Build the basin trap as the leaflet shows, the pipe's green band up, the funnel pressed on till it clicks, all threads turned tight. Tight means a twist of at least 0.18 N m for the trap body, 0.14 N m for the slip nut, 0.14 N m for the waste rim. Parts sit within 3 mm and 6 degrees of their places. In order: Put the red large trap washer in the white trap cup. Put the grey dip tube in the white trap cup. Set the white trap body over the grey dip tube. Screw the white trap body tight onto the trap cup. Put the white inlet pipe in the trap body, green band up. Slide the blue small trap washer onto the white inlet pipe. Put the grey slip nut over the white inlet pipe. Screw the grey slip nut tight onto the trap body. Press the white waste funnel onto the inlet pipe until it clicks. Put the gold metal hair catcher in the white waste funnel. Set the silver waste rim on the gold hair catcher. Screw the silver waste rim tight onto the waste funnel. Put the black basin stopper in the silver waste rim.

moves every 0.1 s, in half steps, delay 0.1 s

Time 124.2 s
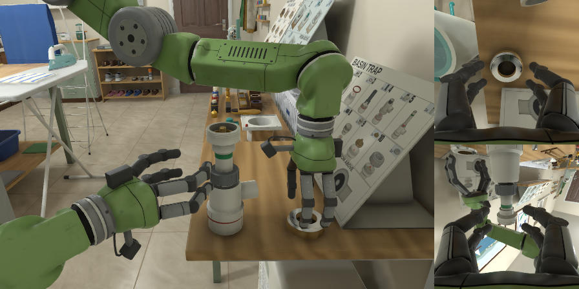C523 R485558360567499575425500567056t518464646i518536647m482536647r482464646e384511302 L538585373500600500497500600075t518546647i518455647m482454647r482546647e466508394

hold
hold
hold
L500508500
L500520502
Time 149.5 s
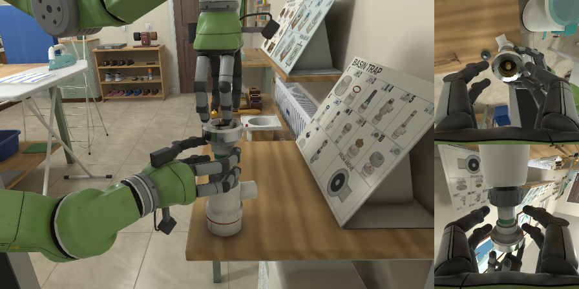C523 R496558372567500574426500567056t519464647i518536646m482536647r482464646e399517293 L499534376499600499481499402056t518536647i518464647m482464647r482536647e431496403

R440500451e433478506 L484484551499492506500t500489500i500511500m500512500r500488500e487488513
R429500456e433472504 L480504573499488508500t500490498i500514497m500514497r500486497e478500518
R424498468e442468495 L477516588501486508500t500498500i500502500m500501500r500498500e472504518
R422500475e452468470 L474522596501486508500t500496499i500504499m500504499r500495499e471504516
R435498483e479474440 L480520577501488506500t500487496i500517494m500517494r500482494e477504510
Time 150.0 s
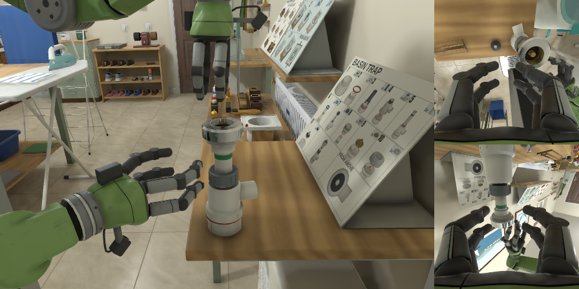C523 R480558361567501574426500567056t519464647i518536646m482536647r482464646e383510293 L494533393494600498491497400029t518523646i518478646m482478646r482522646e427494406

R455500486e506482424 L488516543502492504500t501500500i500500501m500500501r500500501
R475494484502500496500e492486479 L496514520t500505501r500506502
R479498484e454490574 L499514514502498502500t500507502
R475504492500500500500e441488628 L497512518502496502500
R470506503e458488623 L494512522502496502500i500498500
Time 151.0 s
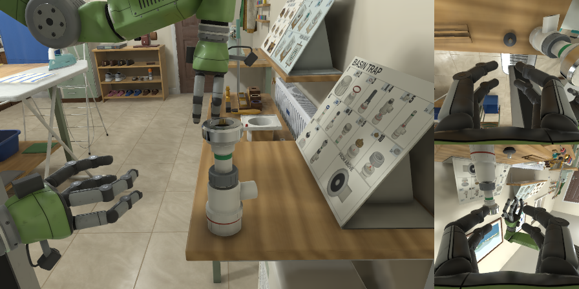C523 R457558354568500574426500568056t519464647i518536646m482536647r482464646e367500301 L491552404486599498504498400029t519522646i518477646m482478647r482522646e424501408

L505606488501484506500
Re490508473 L503600490501486506500
R500498500 L503590490502486504500
Re484508501 L503572492502490502500
Re486510503 L501550494500494500500
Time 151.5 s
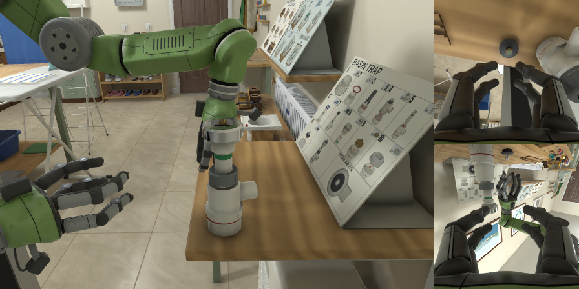C523 R455558353567500574426500567056t519464647i518536646m482536647r482464646e367497295 L492577401479598497518501402029t519522646i518477646m482478647r482522646e428511408

Re486510503 L500528496
Re486510503 L500510498
Re486510503
Re486510503 L498500500500500500500
Re486510503
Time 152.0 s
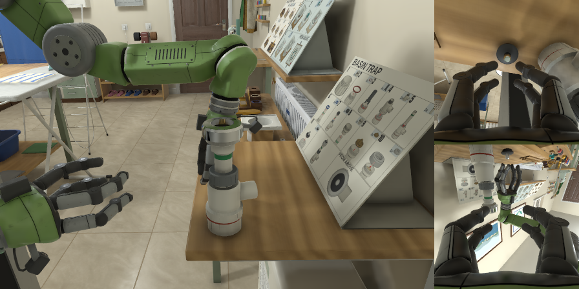C523 R455558353567500574426500567056t519464647i518536646m482536647r482464646e367497295 L492583401479598497519501402029t519522646i518477646m482478647r482522646e428514408

Re486510503
Re486510503
Re486510503
Re486510501
R502502500 L502500502
Re486510499
hold
Re484508501
Re484508501
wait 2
Re506492502 L498510498e500490500
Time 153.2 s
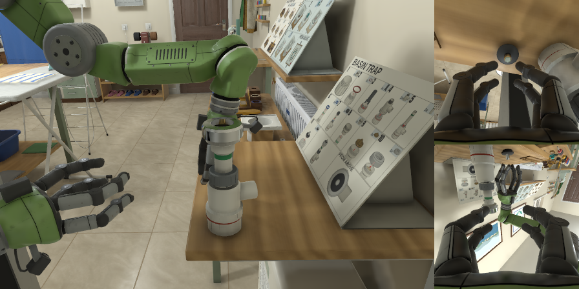C523 R455558353567500574426500567056t519464647i518536646m482536647r482464646e368498295 L492583401479598497519501402029t519522646i518477646m482478647r482522646e429514408

L498520498e500494500
L498528498498500500500
L498530500t500498500i500502500m500503500r500498500
L500524500t500493500i500508500m500509500r500492500
L500518500i500506500m500506500r500494500
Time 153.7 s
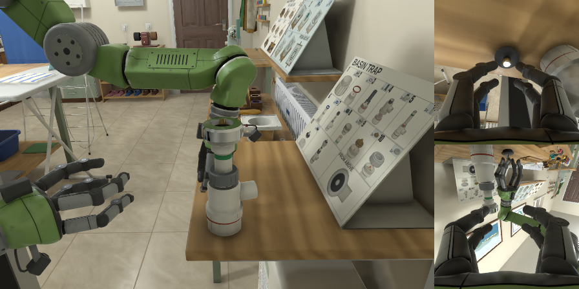C523 R455558353567500574426500567056t519464647i518536646m482536647r482464646e369497295 L492588400479598496519500402028t519522646i518478646m482478647r482522646e429514408

L498510500t500497499i500506498m500507498r500494498
Lt500493498i500512496m500512495r500488496
Lt500489496i500517494m500516493r500484494
Lt500491497i500514495
Lt500491497i500514495
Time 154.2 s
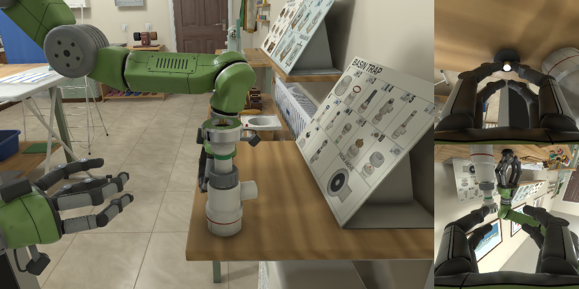C523 R455558353567500574426500567056t519464647i518536646m482536647r482464646e369497295 L492590400480598496519500402011t519513645i518487645m482494643r482507643e429515408

Lm500507498
hold
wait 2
L500488500500498500500
L502472500500490500500
L512448499500466500500t500492497i500511496m500505498r500495498
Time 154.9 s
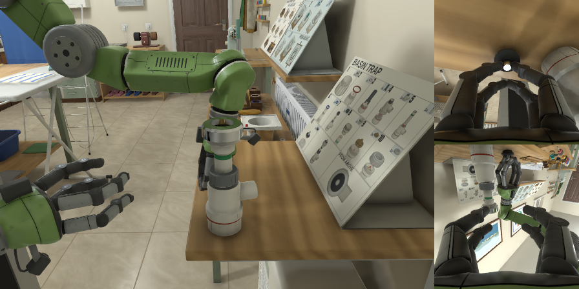C523 R455558353567500574426500567056t519464647i518536646m482536647r482464646e368497295 L492588400480598495521500402010t518514646i518488645m482495643r482507643e429515408

L520430498500438502500t500496498i500506498m500499500r500500501
L533416495500418502500t500496499i500505499
L541412491500410502500t500495498i500507497m500501499r500498499
L545408490500406502500t500494498i500509497m500504499r500496498
L543408490500406502500t500493497i500511495m500505498r500495497
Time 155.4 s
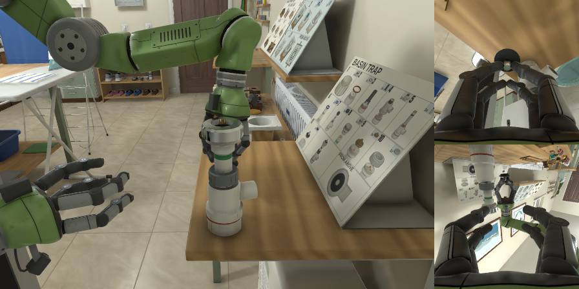C523 R455558353567500574426500567056t519464647i518536646m482536647r482464646e368497295 L499568399487598484575500434011t518514646i518487646m482493643r482507644e431512408

L543410490500406502500t500491496i500512495m500507497r500494497
L541412489500406502500t500490496i500514494m500508496r500492496
L539410485500408500500
L534412479502408500500t500490496
L517424463500414502500m500508497r500492497e509484491
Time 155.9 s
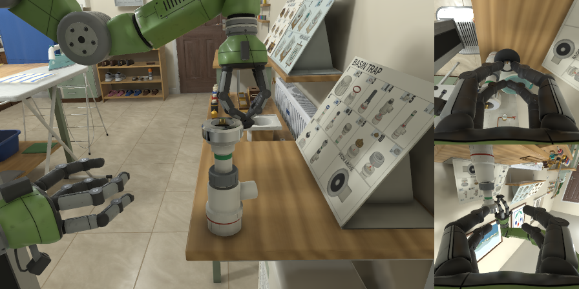C523 R455558353567500574426500567056t519464647i518536646m482536647r482464646e369497295 L511544396504598479599499514010t518513646i518488645m482495643r482506643e436509408

Re500498500 L498436448500418502500e489476487
L476454432500416500500e471486486
L460470424500414500500e465500485
L458478430498424500500e471502488
L466486445498440500500e481498490
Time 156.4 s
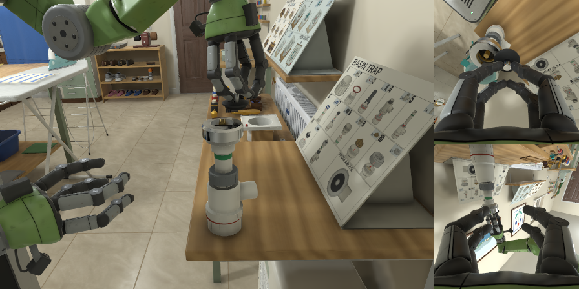C523 R455558353567500574426500567056t519464647i518536646m482536647r482464646e368497295 L507531380517598488560499580010t518513646i518488645m482495643r482506644e432506405

L481502466498464502500e488500495
L491514485498484502500e492502499
L498512496t500491497i500512495m500506497r500494497
Lt500495499i500507498m500501500r500499500
L500500500t500496499i500505498m500499500r500501500
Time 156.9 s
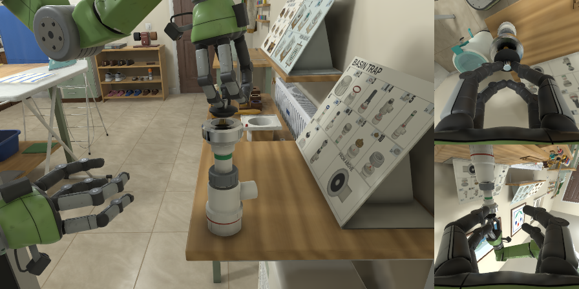C523 R455558353567500574426500567056t519464647i518536646m482536647r482464646e369497295 L504532373519598491541500591010t518513646i518488645m482495643r482507644e429506404

hold
Li500506498r500499500
hold
hold
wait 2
L496508500502500498500
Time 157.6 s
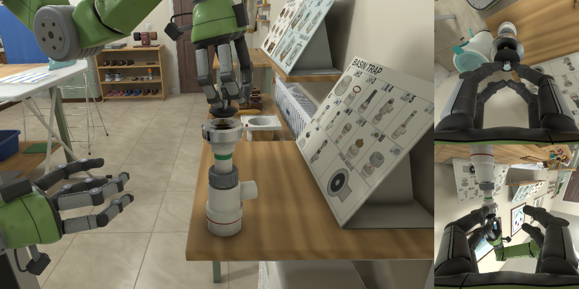C523 R455558353567500574426500567056t519464647i518536646m482536647r482464646e369497295 L504532373519598491541500591011t518514646i518487646m482493644r482508644e429506404

L494516499504500498500
L496518502504500498500
L498516502
L500514500
L502512500
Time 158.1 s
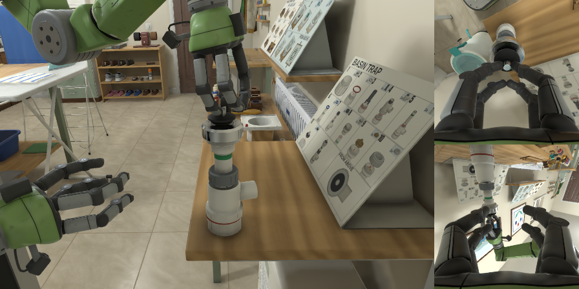C523 R455558353567500574426500567056t519464647i518536646m482536647r482464646e369497295 L503535373520598493541498591011t518514646i518487646m482493644r482508644e427508404

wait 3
Lt500498499i500503499
Lt500501500i500501500m500501500r500499500
Li500499500m500499500r500501500
Lt500501500i500498500m500498500r500502500
Lt500502500i500497500m500497500r500503500
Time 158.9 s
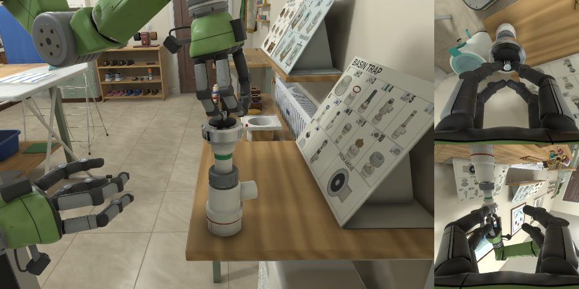C523 R455558353567500574426500567056t519464647i518536646m482536647r482464646e369497295 L503537373520598493541498591013t518515647i518486646m482493644r482508645e427509404

Lt500503500i500497500m500496500r500504500
Lt500503500i500496500m500492501r500508501
Lt500503500m500492502r500508501
Lm500493502r500507501
Lr500504501
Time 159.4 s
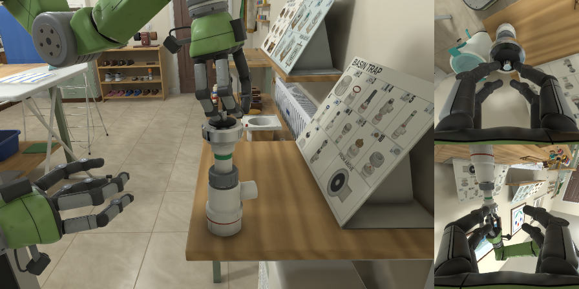C523 R455558353567500574426500567056t519464647i518536646m482536647r482464646e369497295 L503537373520598493541498591022t518519647i518482646m482485645r482516645e427509404

Lm500497501
hold
Li500499500
hold
L498492500
L498476500
L499460512t500506500i500494500m500494500r500507500
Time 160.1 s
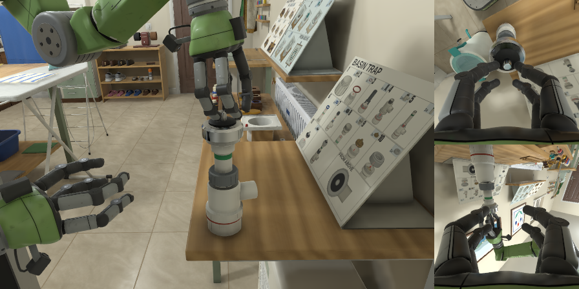C523 R455558353567500574426500567056t519464647i518536646m482536647r482464646e369497295 L503536373520598493541498591024t518520647i518480646m482480646r482519646e427509404

L501450532t500508500i500492500m500492500r500509500
Re498500500 L501458556e489466511
Re496500500 L502478576e479474516
L499496586
L499502588
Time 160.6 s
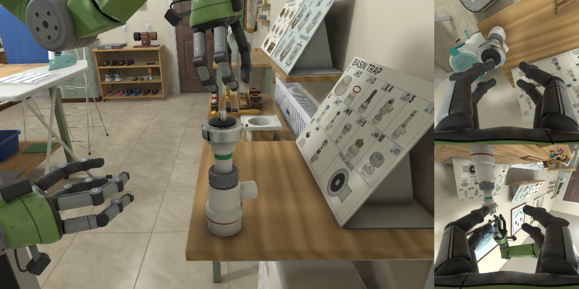C523 R455558353567500574426500567056t519464647i518536646m482536647r482464646e368497295 L503527386520598493541498591040t518528647i518472646m482473647r482528646e425502406

L502500576
L502500552
L501502530
L501500512
hold
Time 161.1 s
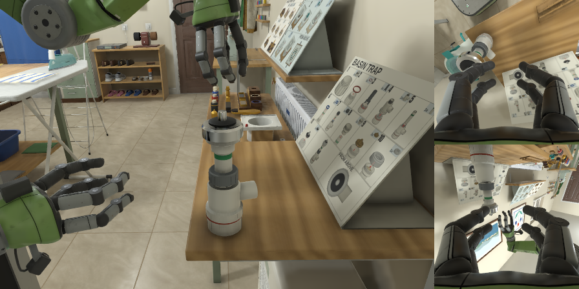C523 R455558353567500574426500567056t519464647i518536646m482536647r482464646e368497295 L502527401520598493541498591040t518528647i518472646m482472647r482528646e422501408

L500500500
hold
hold
hold
hold
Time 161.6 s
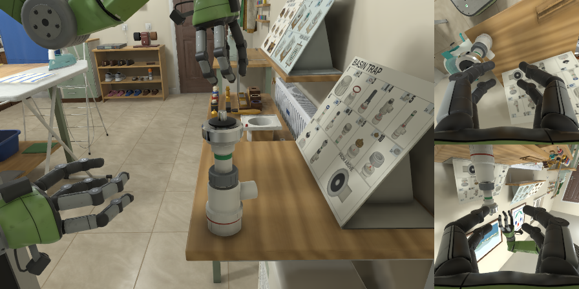C523 R455558353567500574426500567056t519464647i518536646m482536647r482464646e368497295 L502527401520598493541498591040t518528647i518472646m482472647r482528646e422501408

hold
hold
hold
hold
hold
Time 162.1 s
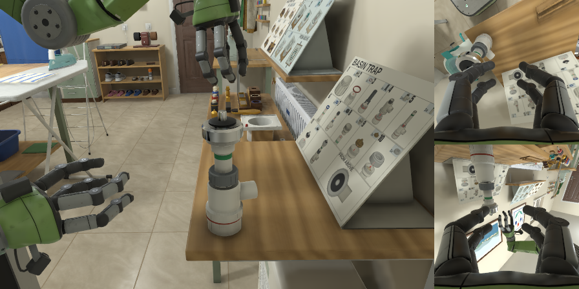C523 R455558353567500574426500567056t519464647i518536646m482536647r482464646e368497295 L502527401520598493541498591040t518528647i518472646m482472647r482528646e422501408

done
